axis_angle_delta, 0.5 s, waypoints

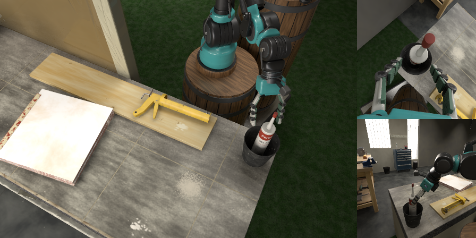R 467 366 213, 30 34 -89, 75 -66 0, 78. Camera 1102 529 1074, -41 -38 -83, -68 73 1

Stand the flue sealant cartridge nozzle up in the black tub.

position: -3.1 -3.5 2.6
